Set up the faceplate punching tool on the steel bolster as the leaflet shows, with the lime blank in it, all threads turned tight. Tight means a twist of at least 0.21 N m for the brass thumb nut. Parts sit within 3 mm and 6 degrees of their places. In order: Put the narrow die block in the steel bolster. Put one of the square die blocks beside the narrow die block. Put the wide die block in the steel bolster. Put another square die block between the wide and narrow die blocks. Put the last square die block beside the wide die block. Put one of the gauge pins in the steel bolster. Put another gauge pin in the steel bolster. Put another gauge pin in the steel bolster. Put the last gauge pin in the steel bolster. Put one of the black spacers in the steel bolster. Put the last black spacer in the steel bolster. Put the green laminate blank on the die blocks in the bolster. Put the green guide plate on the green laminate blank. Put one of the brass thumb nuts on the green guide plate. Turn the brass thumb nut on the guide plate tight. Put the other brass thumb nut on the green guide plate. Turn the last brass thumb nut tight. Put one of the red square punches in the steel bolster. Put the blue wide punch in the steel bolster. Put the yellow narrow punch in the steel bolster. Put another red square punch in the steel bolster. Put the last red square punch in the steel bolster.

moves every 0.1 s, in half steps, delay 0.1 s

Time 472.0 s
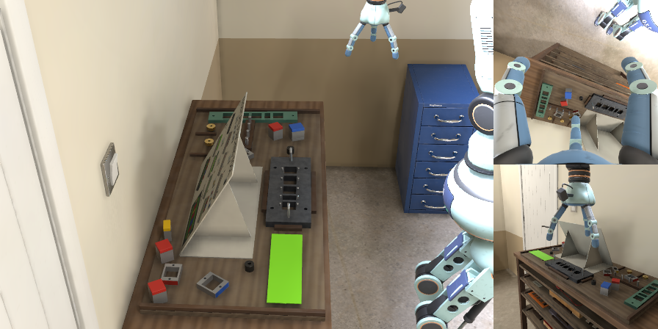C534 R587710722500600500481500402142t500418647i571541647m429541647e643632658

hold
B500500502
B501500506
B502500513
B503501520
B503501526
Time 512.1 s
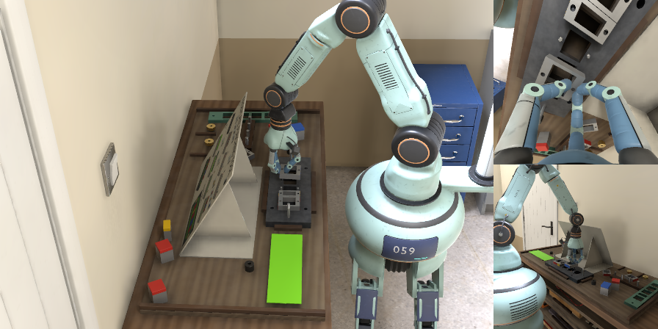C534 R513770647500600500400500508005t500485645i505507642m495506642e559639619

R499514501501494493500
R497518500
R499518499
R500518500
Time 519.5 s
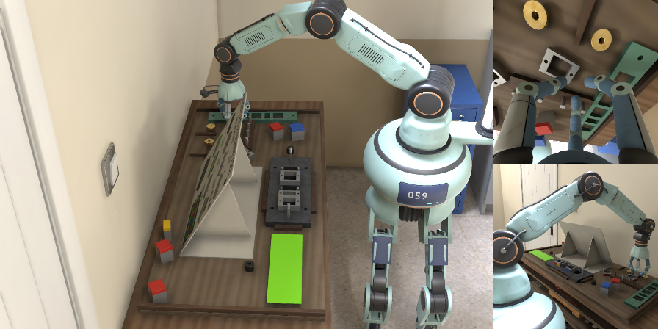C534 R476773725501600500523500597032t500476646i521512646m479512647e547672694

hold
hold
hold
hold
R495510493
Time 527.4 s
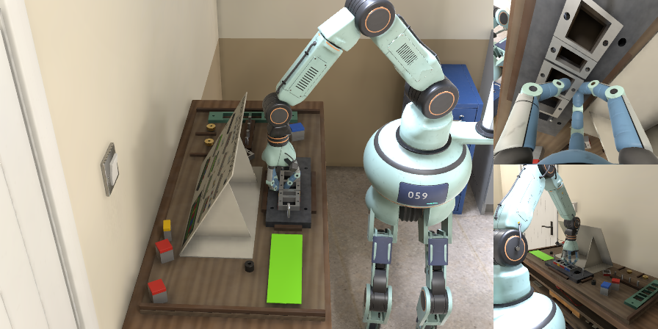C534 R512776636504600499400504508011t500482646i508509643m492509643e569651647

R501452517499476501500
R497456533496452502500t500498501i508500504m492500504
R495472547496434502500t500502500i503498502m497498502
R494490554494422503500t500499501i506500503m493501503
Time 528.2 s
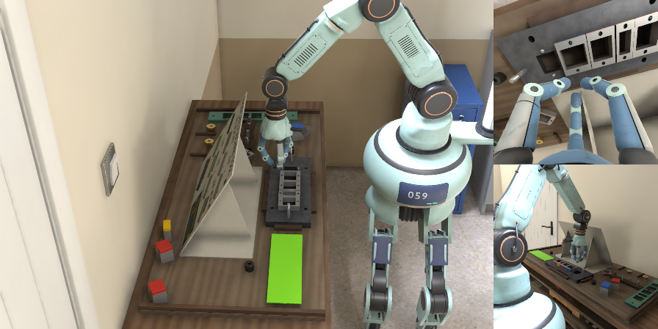C534 R511766652502600494429497430020t500482647i515509646m485509647e574645656

R494500557496416507500
R494500557498416509500
R492500556496416510500
R492502556496418510500
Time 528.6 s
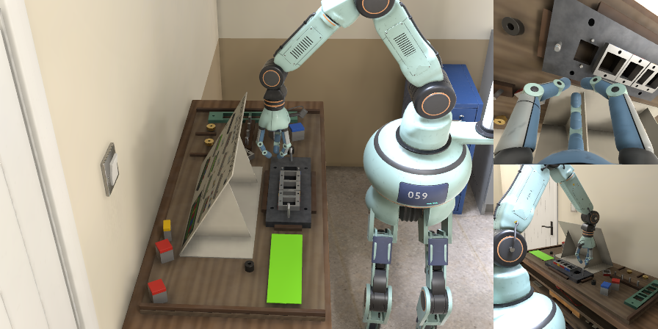C534 R510766663501600491476491403020t500482647i515509646m484509647e573644662

R487504556496418510500
R478506556498418511500
R460512553498426511500
R441520543499438510500
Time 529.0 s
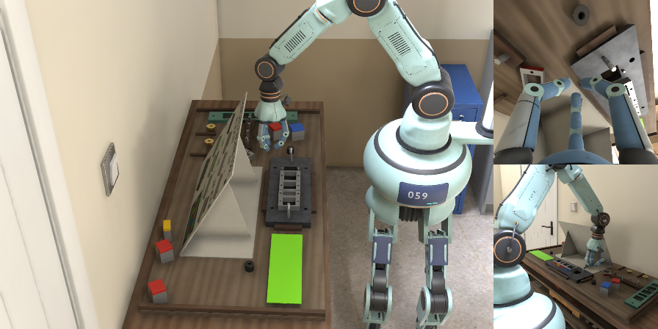C534 R506767677499599487544489411020t500482647i515509646m484509647e570646669

R430526528500462506500
R434530513
R453530503
R476526500
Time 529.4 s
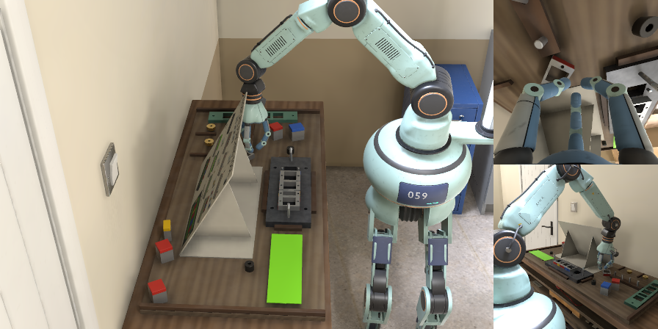C534 R492773682500599486564489423020t500482647i515509646m484509647e558654674

R492514500
hold
R500500500
hold
R501502499
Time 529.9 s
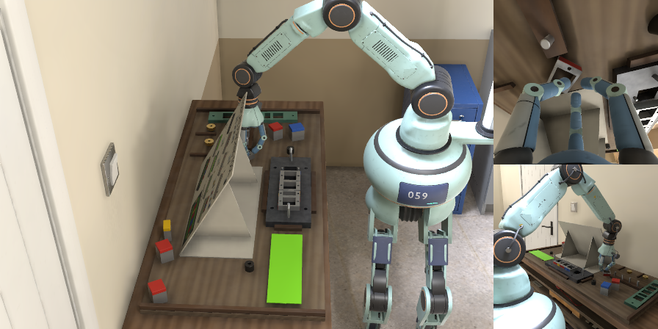C534 R490775682499599486563490423020t500482647i515509646m484509647e555658674

R504512496
R505522494499502501500
R504526496
R503524500
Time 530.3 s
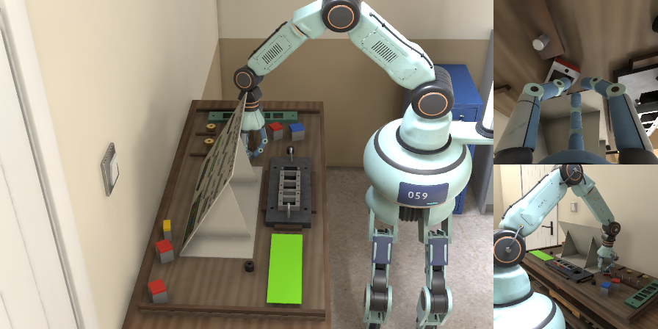C534 R490778681499599486563490423020t500482647i515509646m484509647e555658674

R501514501
R500504500
hold
Rt500506500i496498500m505497500
hold
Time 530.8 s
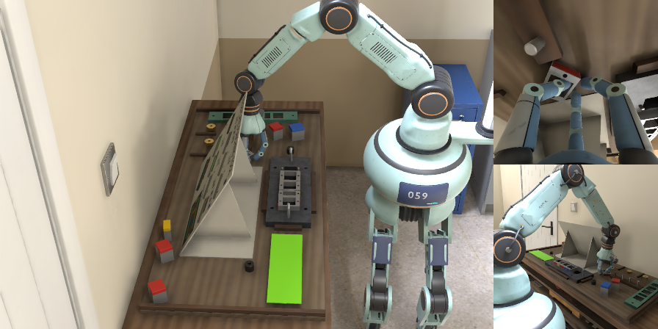C534 R491781681498599486563490423020t500482647i515509646m485509647e553660674

Rt500506500i496498500m505497500
Rt500500499i495498500m505496499
Ri496498500m505497499
Ri495497500m505497500
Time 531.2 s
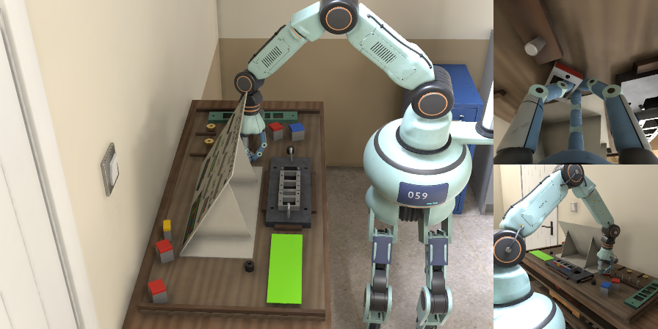C534 R491781681498599486563490423009t500486647i511506647m490506647e553660674

Rt500499500i495497500m500499500
Ri495497500m499500500
Rt500506497i493495495m508495495
Rt500518490i479488483m523486483
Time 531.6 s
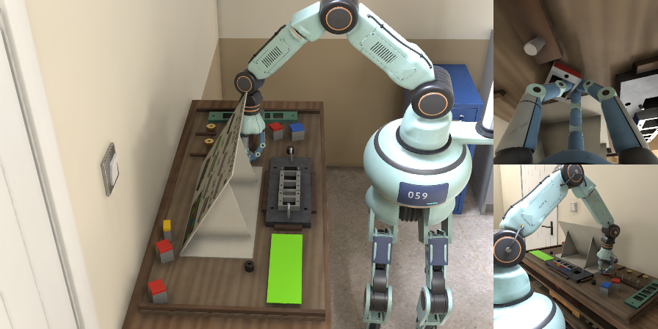C534 R491781681498599486563490423005t500485647i506504648m492505647e553660674

Rt500527482i469482469m534481469
Rt500529481i467481466m535480466
hold
Rt500527482
hold
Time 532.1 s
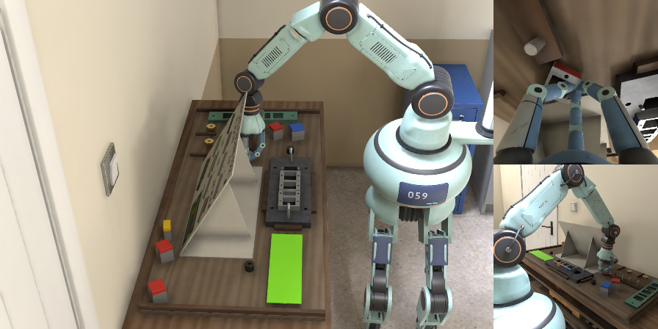C534 R491781681498599486563490423000t500489645i505503645m495503645e553660674

hold
R503482500500502500500
R510464498501510499500
R529448495501528496500
R548442490502546491500
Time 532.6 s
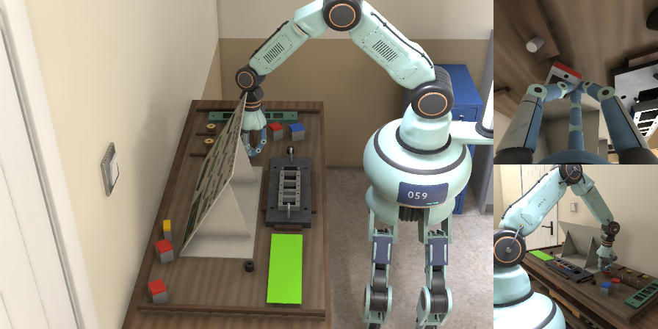C534 R491777681498599486560490421000t500489645i505503645m495503645e556657674

R552444488504558490500
R549452488504564490500
R539464490504564490500
R531472490504564490500
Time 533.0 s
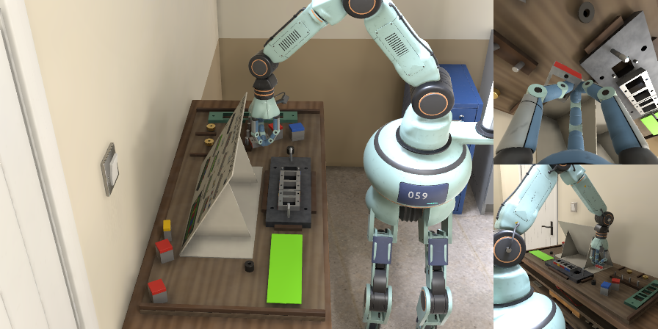C534 R503765678500599489517490402000t500489645i505503645m495503645e567647670

R525480490502566491500
R521484489502566491500
R517488491505566491500
R517492491505566491500
